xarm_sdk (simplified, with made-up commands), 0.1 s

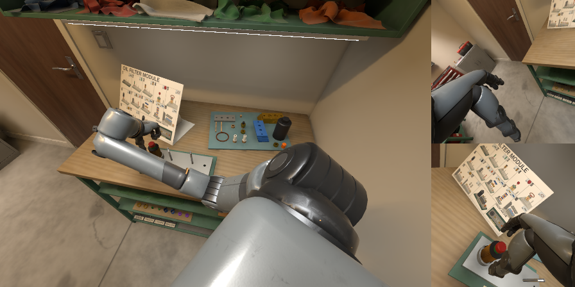R 594 -210 138, 0 1 -100, 52 -85 0, 77, tips 17 0 123, 28 93 125, 6 93 124, -13 40 66. L 542 272 254, 0 0 -100, -100 0 0, 96, tips 17 13 122, 29 -106 123, 6 -107 125, -18 -107 121. Base. Head -48 48. Camera 103 -58 623, 45 -50 -74, -74 -67 0
right.set_servo_cartesian([594.4, -210.4, 138.2, -179.7, -0.3, 31.3])
right.set_gripper_position(679)
right.move_thumb(17.0, -0.2, 123.2)
right.move_index(27.8, 92.8, 124.6)
right.move_middle(5.6, 93.2, 124.5)
right.move_ring(-13.1, 40.3, 66.4)
left.set_servo_cartesian([541.7, 272.4, 254.1, 179.9, 0.0, -90.0])
left.set_gripper_position(850)
left.move_thumb(16.9, 12.7, 121.9)
left.move_index(29.1, -106.0, 123.5)
left.move_middle(5.6, -106.9, 124.6)
left.move_ring(-18.0, -107.0, 121.0)
base.move(0.0, 0.0, 0.0)
head.move(-48.0, 48.0)

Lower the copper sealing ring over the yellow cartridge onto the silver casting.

right.set_servo_cartesian([593.8, -211.0, 141.0, -179.7, -0.3, 31.3])
right.set_gripper_position(682)
right.move_thumb(16.8, -0.2, 123.1)
right.move_index(27.4, 93.0, 124.6)
right.move_middle(5.6, 93.9, 124.4)
right.move_ring(-13.3, 40.5, 66.3)
